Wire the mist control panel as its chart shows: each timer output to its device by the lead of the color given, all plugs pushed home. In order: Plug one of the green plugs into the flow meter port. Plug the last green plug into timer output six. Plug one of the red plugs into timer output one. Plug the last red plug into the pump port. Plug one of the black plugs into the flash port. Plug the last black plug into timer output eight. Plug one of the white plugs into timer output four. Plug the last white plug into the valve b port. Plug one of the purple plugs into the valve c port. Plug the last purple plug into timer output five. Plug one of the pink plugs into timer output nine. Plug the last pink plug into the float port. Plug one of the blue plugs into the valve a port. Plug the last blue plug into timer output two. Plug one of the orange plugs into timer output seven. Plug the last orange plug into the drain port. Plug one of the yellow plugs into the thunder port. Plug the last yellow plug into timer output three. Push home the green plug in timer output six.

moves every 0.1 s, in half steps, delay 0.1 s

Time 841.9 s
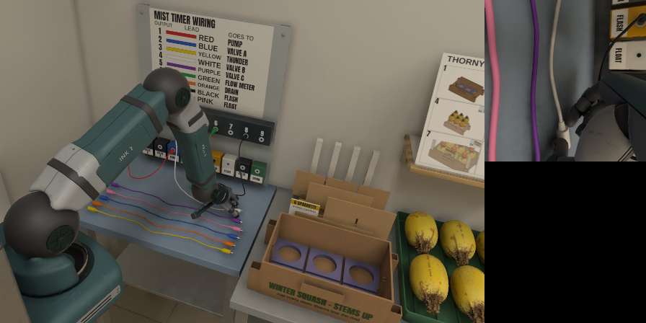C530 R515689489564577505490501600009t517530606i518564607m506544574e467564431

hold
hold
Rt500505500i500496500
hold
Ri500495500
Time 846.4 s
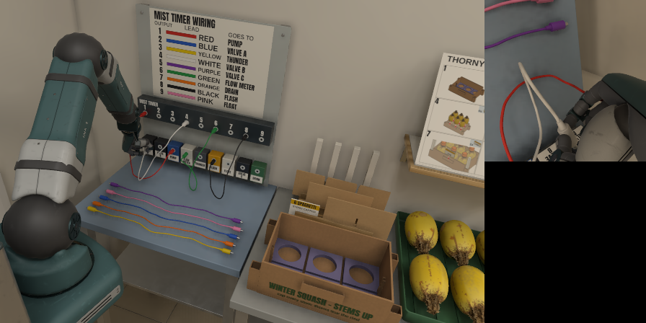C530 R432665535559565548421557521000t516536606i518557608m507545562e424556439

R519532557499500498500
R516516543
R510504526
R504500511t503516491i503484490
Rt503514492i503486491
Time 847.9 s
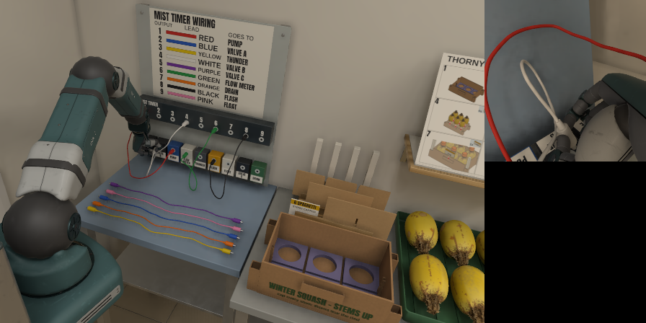C530 R435670545560564548421558521002t517535606i519557608m507546563e425566445

hold
R503500503493506505500
R506502506486514507500
R507502508481516507500
R505502509483514506500
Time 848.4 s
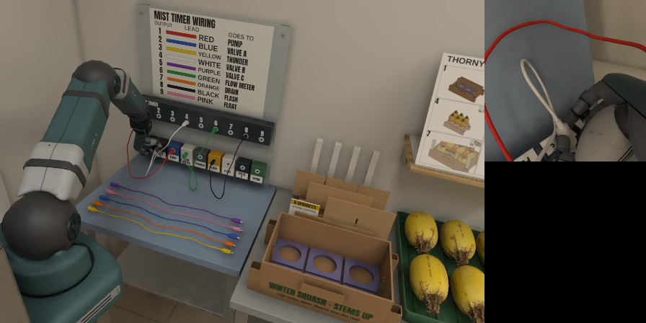C530 R436670546561569539421557522002t517535606i519557608m507546563e426568447

R505500509489510504500
R505500509
R504500511
R503500509
hold
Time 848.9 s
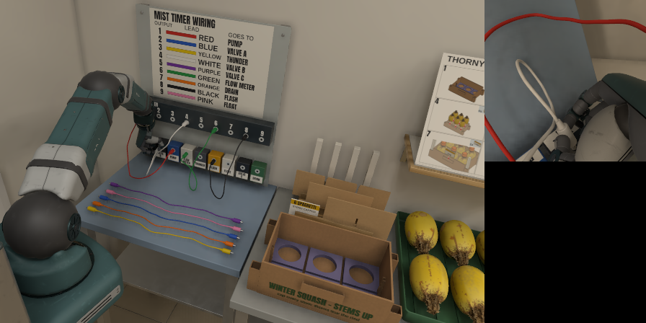C530 R437671548561573530421557522002t517535606i519557608m507546563e426575450

R501498504t502510496i501490495
R499498504504498499500t502512495i502489494
R499496504506496498500t502514493i502487493
R499494503506496498500t502516491i502486491
R497496503506498498500t503517490i500485490
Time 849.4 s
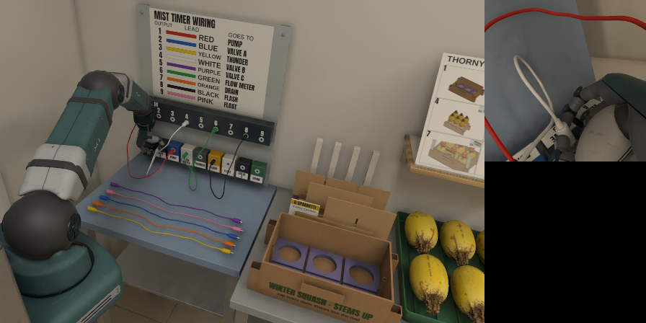C530 R438670549561572534421557523001t517535606i523557608m507546563e426574449

R497498503504498499500t504519489i500483489
Ri502483489
hold
hold
hold
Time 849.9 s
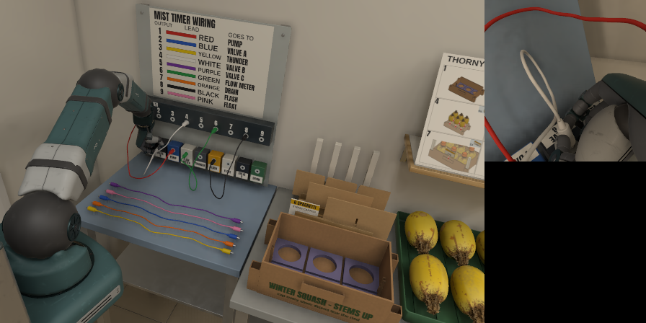C530 R437670549561571535421557522001t517535606i519557608m507546563e426574449

hold
hold
R502494506
R503492508
R504490511
R505490515
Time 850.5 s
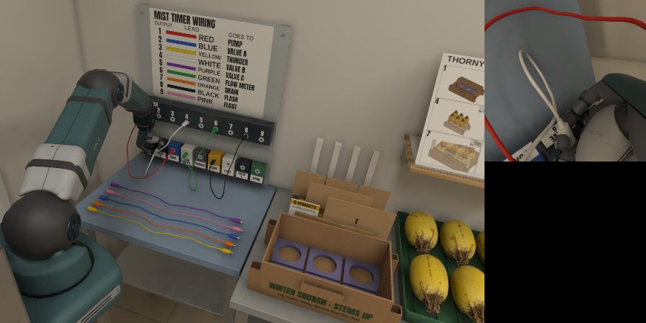C530 R437670549561571535421557522001t517536606i519557608m507546563e426574449

R507490519503502501500
R507490519
R504492518
hold
R503492509
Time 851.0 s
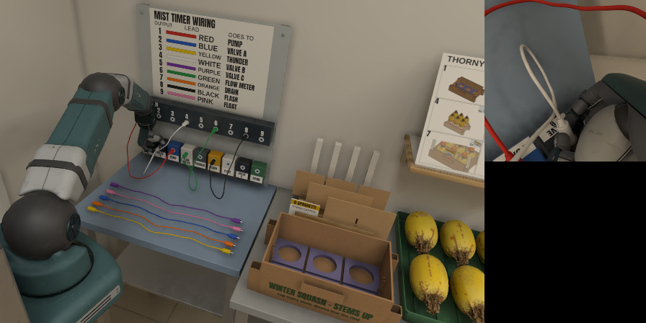C530 R438670551561571535421557523000t518536605i519558608m507546563e427576450

hold
R503492508
R501492504t501517490
R499492498t501513493i502486491
R499492498t501504498i501494498
Rt501499500i500501500
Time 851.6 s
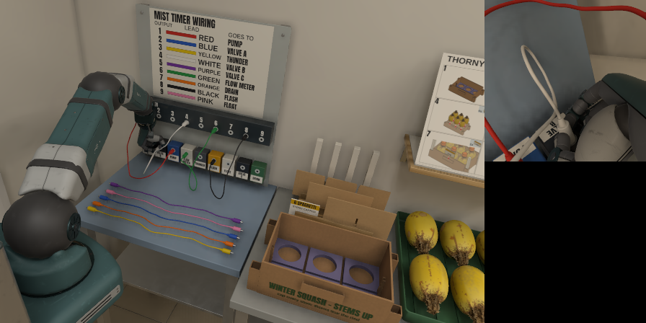C530 R438670551561571535421557523001t518536606i519558609m507546563e427575450

Rt501496501i500502500
R502496499t500496500i499502499
hold
Rt500500499i500500499
hold
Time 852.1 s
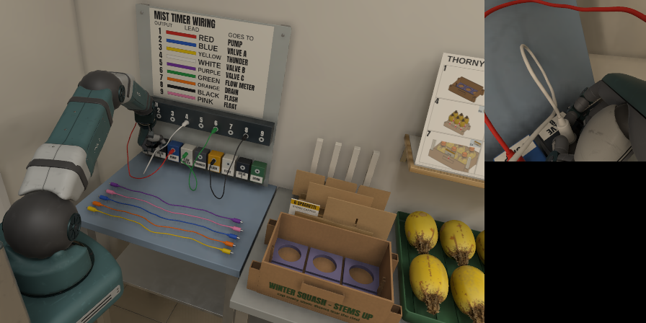C530 R438669551561571535421557524006t518533605i519563609m507546563e427575449

R497498499
R491494486500498500500
R484486474
R484472463500498500500i500499499
R491462457i500501500m500499502
R502454446t500499501i499501500m500498506
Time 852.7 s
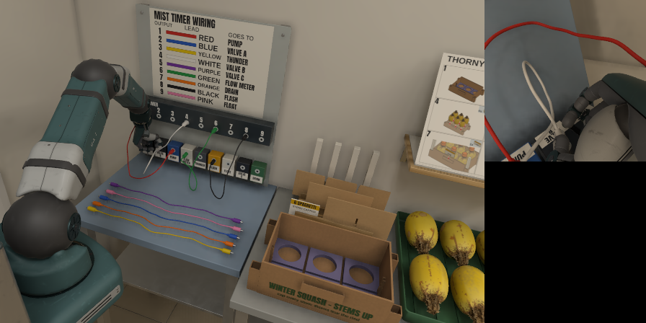C530 R435665544561571537421556522006t518533605i519562608m507546563e425567446

R507448438498502501500t499498501m500498507
R501442432501504502500i499500500m500499507
R493442428501506504500t499497501i499501500m500500505
R485440424502506506500t500498500m500500504
R484442421504508505500
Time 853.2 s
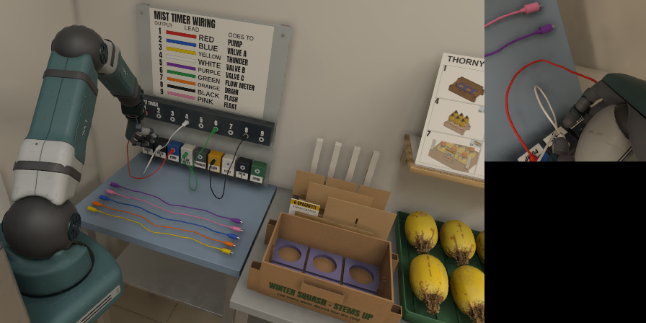C530 R434648524560571536420554526008t517530606i518564608m507543573e425543428

R500454417505514507500
R523472417505520509500
R551498428505524507500
R572522442505528507500
R582534451504530505500
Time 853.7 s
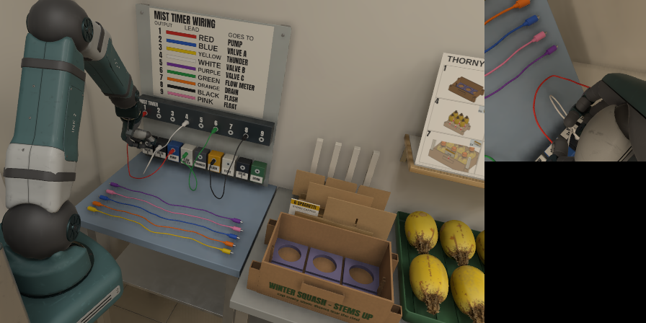C530 R442644504562573529424547545009t518530606i517564608m507543574e428531413

R585536454506528504500
R585536454506528504500
R587536453506530504500
R587536453506530504500
R587536453506530504500
